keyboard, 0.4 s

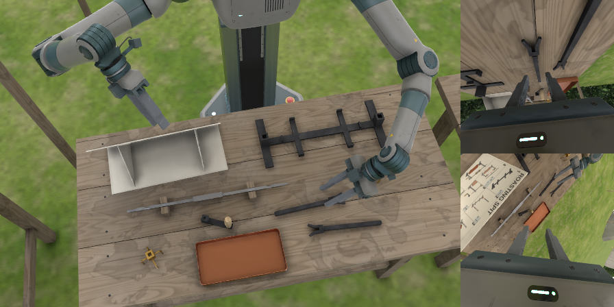R -247 1045 610, 44 82 -37, 62 -58 -53, 46. L 240 1421 534, -67 73 -16, 22 0 -97, 46. Base. Camera 1492, -5 90 44, 100 5 0

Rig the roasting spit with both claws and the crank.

L> a20 f27 s5 i1
